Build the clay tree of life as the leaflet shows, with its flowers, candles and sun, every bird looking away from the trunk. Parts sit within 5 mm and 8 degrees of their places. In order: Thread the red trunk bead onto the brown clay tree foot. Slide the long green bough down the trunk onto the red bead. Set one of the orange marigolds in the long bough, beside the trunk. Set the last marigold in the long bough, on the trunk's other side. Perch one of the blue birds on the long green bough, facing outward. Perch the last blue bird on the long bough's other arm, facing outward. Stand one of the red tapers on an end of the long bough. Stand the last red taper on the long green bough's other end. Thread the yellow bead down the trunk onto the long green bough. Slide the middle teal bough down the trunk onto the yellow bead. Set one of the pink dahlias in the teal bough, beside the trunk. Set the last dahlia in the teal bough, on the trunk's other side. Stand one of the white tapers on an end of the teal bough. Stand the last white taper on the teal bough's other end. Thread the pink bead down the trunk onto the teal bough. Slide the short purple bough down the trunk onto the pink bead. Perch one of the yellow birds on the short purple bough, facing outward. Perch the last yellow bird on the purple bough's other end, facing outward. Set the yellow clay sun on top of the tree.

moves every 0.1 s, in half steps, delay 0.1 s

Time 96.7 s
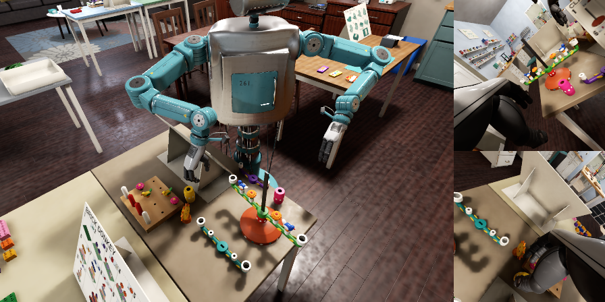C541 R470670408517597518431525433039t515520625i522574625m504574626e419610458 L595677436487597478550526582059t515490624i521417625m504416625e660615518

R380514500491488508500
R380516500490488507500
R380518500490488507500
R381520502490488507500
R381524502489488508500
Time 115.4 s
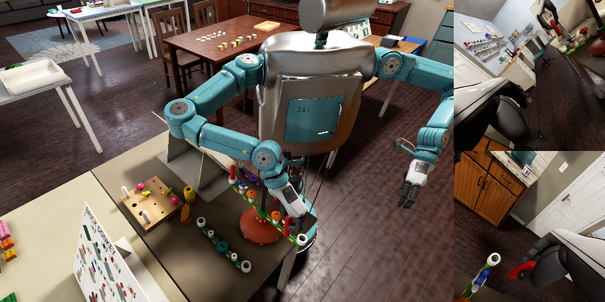C541 R545662352500600500557500418013t515531625i521558626m504559626e465607407 L645677381487597478551526582059t515490624i521417625m504416625e710615462

R565536506
R533542502499496499500
R510528502
R501510501
hold
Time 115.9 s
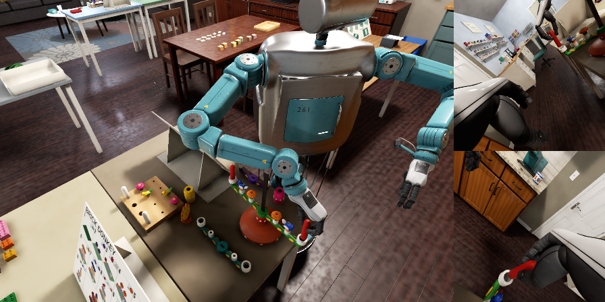C541 R557669353500600500563500422013t515531625i521558626m504559626e475613400 L645677381487597478551526582059t515490624i521417625m504416625e711615462

R500500500
hold
hold
R499500501
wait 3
R500502500503500503500
R500504500506500503500
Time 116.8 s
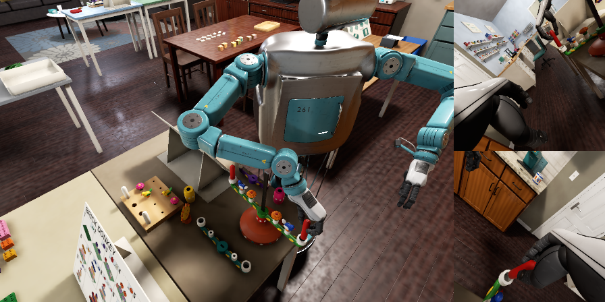C541 R557669353500600500563500422013t515531625i521558626m504559626e474613401 L645677381487597478551526582059t515490624i521417625m504416625e711615462

R501506499508500503500
R500508497508500503500
R501510499508500503500
R500512500t502510497
R500512500
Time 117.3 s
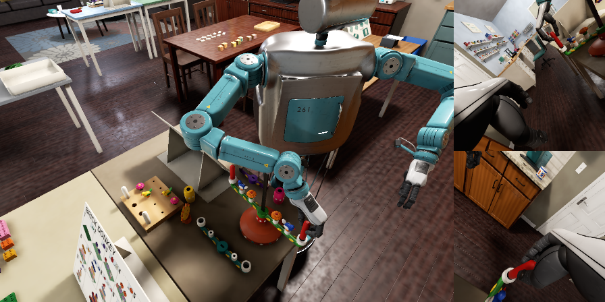C541 R557671353498600507563507423013t515531625i521558626m504559626e477613399 L645677381487597478551526582059t515490624i521417625m504416625e711615462

R499512499
R500510500
R500510500
R500510500
R499510499
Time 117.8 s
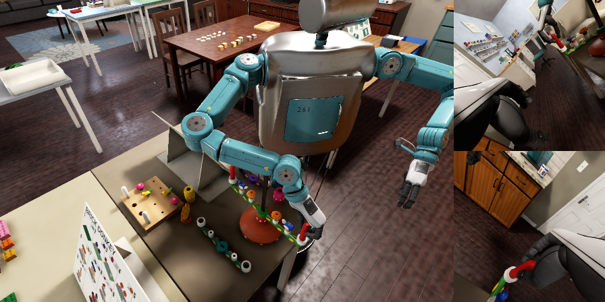C541 R557674353498600507563507423013t516531624i521558626m504559626e477614399 L645677381487597478551526582059t515490624i521417625m504416625e711615462

R499510499e501498499
R499512499
R499510499
R499508501
hold
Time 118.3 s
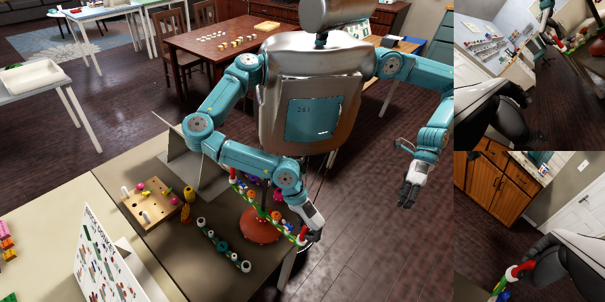C541 R557677352498600507563507423013t516531624i521558626m504559626e477615399 L645677381487597478551526582059t515490624i521417625m504416625e711615462

hold
R500500500t500508498i499495498m500497499
R500498500t500504499i500498499m500499499
R500496500t500499500i500501500m500501500
R500494500t500499500m500501500
R500482500t500498500i500501500m500502500
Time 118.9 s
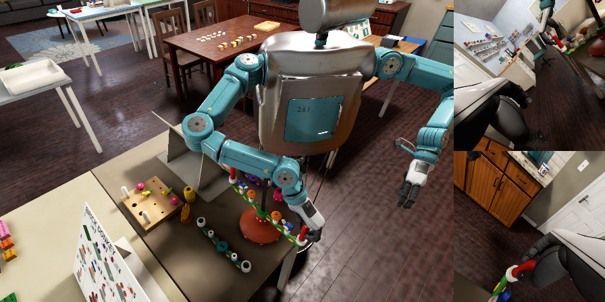C541 R557677353498600507563507423015t516530625i521559626m504560626e477615399 L645677381487597478551526582059t515490624i521417625m504416625e710615462

R497466500t500498500i500502500m500502500
R487446507t500496500i500505500m500505500
R473430518t500491500i500512500m500510500
R446428536t500487500i500516500m500515500
R420438550503498500500t500484500i500517500m500517500
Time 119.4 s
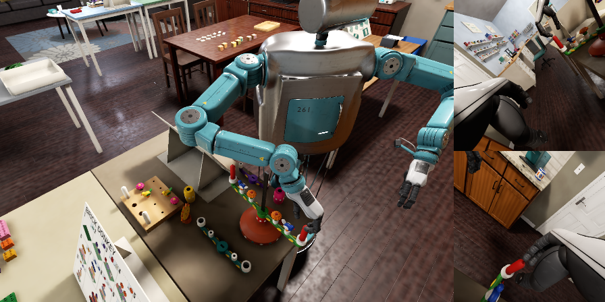C541 R554666354498600507563507423026t515525625i521565626m504566626e473610401 L645677381487597478551526582059t515490624i521417625m504416625e711615462

R408458557506486497500t500483500i500516500m500516500
R406478559511472494500t500490500
R408492557517462495500
R410502554521458493500
R416508552521456493500
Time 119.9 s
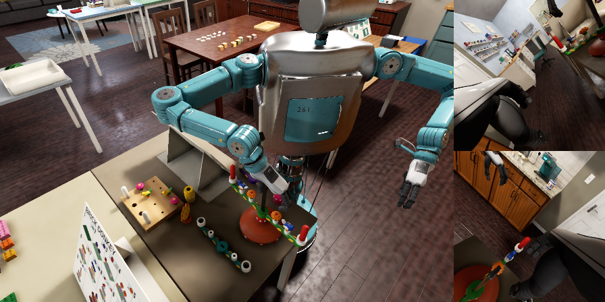C541 R531656369499599513575509435067t515505625i521587626m504587626e454603420 L645677381487597478551526582059t515490624i521417625m504416625e711615462

R418514550523454495500
R419520549523454497500
R422526549524452499500
R422532549524452502500e499502504
R423536547524452504500e503502494
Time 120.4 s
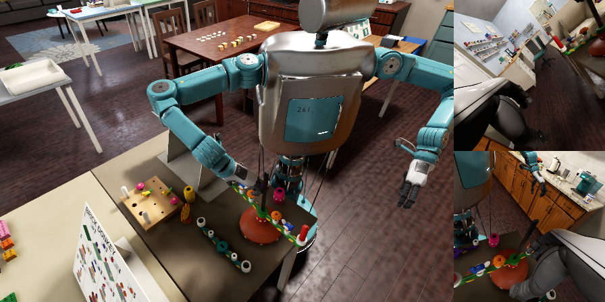C541 R510660384494595530595514473067t515505625i521587626m504587626e448602430 L645677381487597478551526582059t515490624i521417625m504416625e711615462

R426540547523454506500
R427544549523454509500
R427550549521454510500
R429552547520454511500
R430558546518456513500
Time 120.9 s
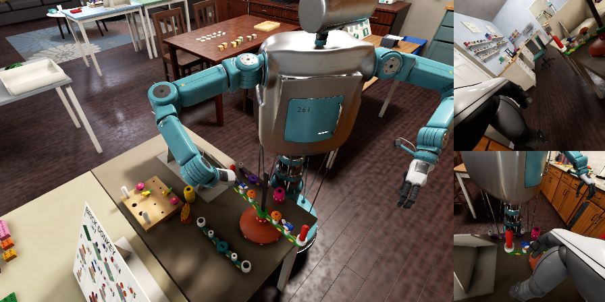C541 R488671399472586542596520522067t515505625i521587626m504587626e449604430 L645677381487597478551526582059t515490624i521417625m504416625e711615462

R432562547517456514500
R433568546515458516500
R436570546514462514500
R440572542510472510500
R446570536504480507500
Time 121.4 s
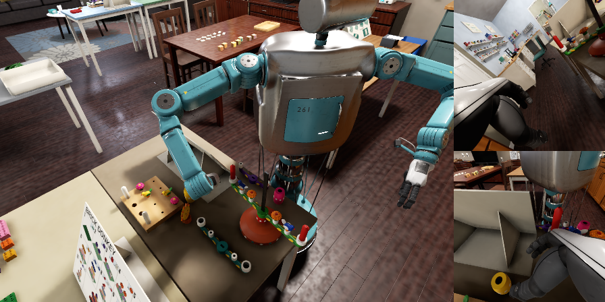C541 R469688411448576539578525557067t515505625i521587626m504587626e450610428 L645677381487597478551526582059t515490624i521417625m504416625e711615462

R457560528501490504500
R472544520
R487524510
hold
hold
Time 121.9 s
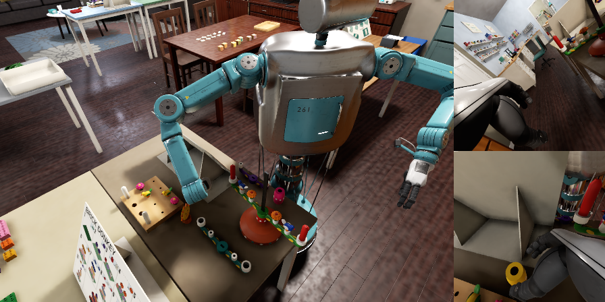C541 R461700416443574537574526562067t515505625i521587626m504587626e451614429 L645677381487597478551526582059t515490624i521417625m504416625e711615462

hold
R493516501t500504500i500497500m500495500e503500494
R487532507
R483540508t500504500i500496500m500495500
R483540511t500504500i500497500m500494500
R483538511499500499500t500504500i500496500m500494500
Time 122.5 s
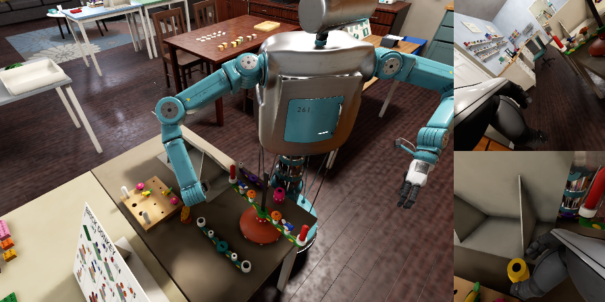C541 R459705417443574537574526562060t515509625i521584626m504583626e452616428 L645677381487597478551526582059t515490624i521417625m504416625e711615462

R484532510t500504500i500496500m500494500
R489524506t500504500i500496500m500494500
R493516504t500504500i500495500m500494500
Rt500504500i500495500m500500499
R499502501t500504500i500494500
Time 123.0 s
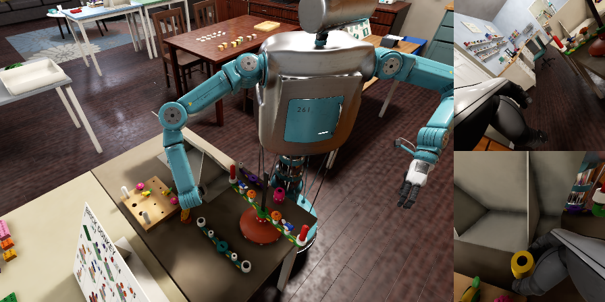C541 R455713420444574537574526562046t515515625i521578626m504573626e453620428 L645677381487597478551526582059t515490624i521417625m504416625e711615462

Rt500499500i500494500
Ri500494500
Ri500493499
Rt500511498i500493498m500497499
Rt501522496i499489497m500494499
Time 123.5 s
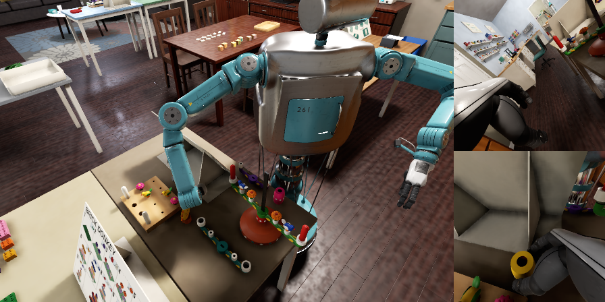C541 R455713420444574537574526562044t515514625i521571626m504575625e453620428 L645677381487597478551526582059t515490624i521417625m504416625e711615462

Rt502530493i499485495m500492498
Rt502526494i499483495
Rt503526493i499482494m500492498
hold
Rt502526494
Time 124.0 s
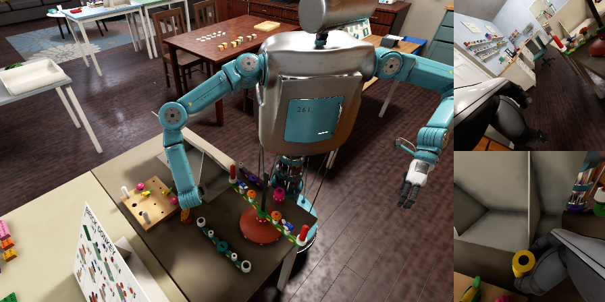C541 R455713420444574537574526562037t515519624i521569625m504573624e453620428 L645677381487597478551526582059t515490624i521417625m504416625e711615462

R501496499
R506472497
R510440496500502500500
R527414488503508497500
R545398481504514496500
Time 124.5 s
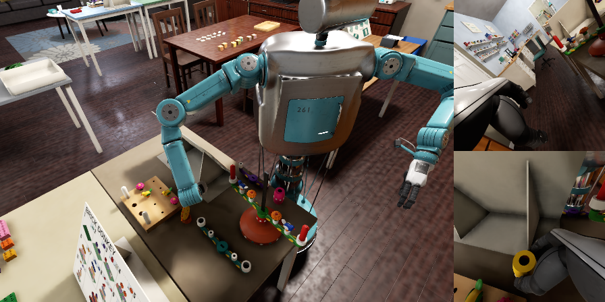C541 R456709419444574537574526562037t515519624i520569625m504572625e451616430 L645677381487597478551526582059t515490624i521417625m504416625e711615462

R560394475506518494500
R568398475506518494500e496468496
R574402472506518494500
R578404471506520494500
R579408470504520496500
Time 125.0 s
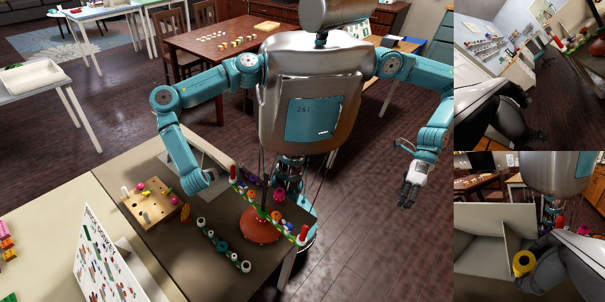C541 R470683414452575545583521552037t515519624i520569625m504572625e449607431 L645676381487597478551526582059t515490624i521417625m504416625e710615462

R579410470501518496500
R581410468501518499500
R584412465501518499500
R587416463500518500500e524480454
R588418461500520503500
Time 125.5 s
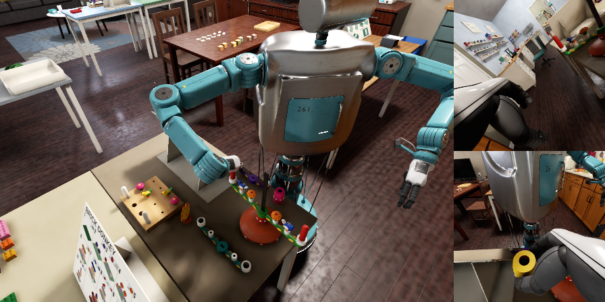C541 R492658406463576554591517538037t515519624i520569625m504572625e452604424 L645677381487597478551526582059t515490624i521417625m504416625e710615462

R588422458500520506500
R590428454499518507500
R591436450499518507500
R590448449499518507500
R573472457497512506500
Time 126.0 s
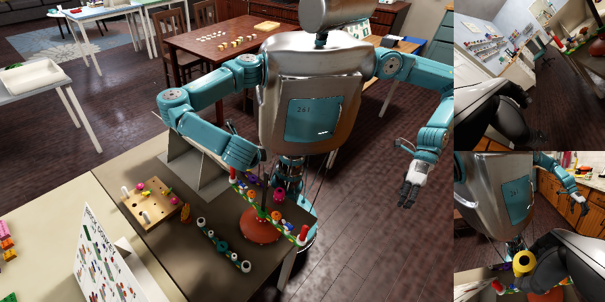C541 R518636393469575559595522521037t515519624i520569625m504572625e462599409 L645676381487597478551526582059t515490624i521417625m504416625e710615462

R550494468499506504500
R524504482e523492483
R507502493499502501500e507494496
Re499498501
hold
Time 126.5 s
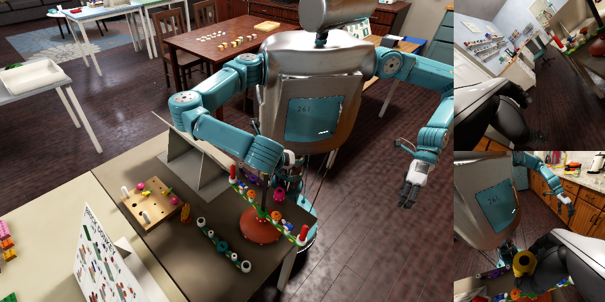C541 R529633385470574560595526515037t515519624i520569625m504572625e471596401 L645676381487597478551526582059t515490624i521417625m504416625e710614462

R500500500
R501502501500500497500
R500504503500500494500
R500506503500500494500
R501508501499500496500
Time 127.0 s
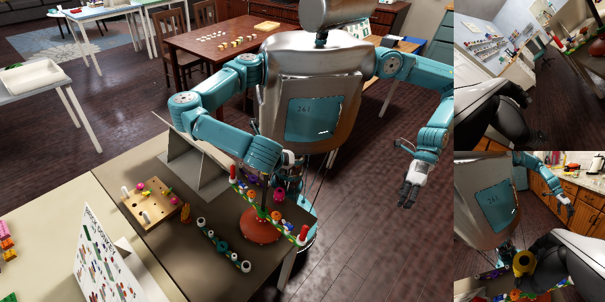C541 R529633386472575560596524514037t515519624i520569625m504572625e471597401 L645677381487597478551526582059t515490624i521417625m504416625e710615462

R503510500499500496500
R500512500
R500512500
R500512500
R500510500
